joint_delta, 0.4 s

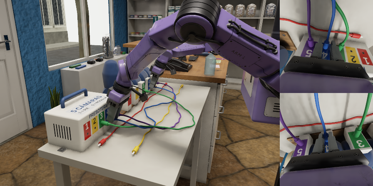R joints 94 64 81 102 52 83 -158, 579 -321 63, 35 -3 -94, 9 100 0, 16. L joints 126 20 35 90 -54 -48 60, 617 151 64, 34 -3 -94, 9 100 0, 26. Torso joints 669. Base. Camera 274 877 428, 29 -90 -32, -95 -30 0

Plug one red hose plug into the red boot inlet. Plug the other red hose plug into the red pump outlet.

R502503500503501502498512 L503501499504500500502502 B500500500
